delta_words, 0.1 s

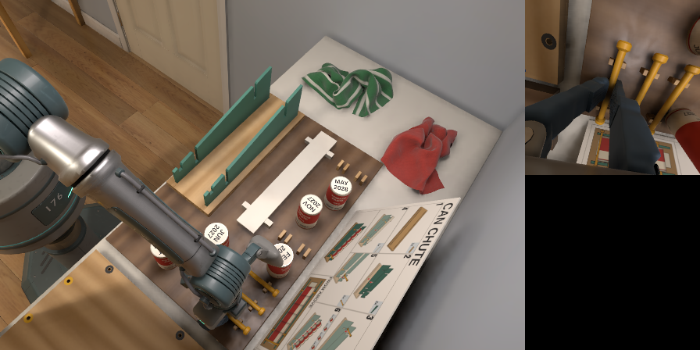R -38 858 174, 0 100 0, 62 1 78, 8. Base. Camera 885, 4 86 51, 100 -5 0

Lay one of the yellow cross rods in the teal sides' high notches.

R right 1 up 24 away 1 tipaway 0 close 8 B500500500
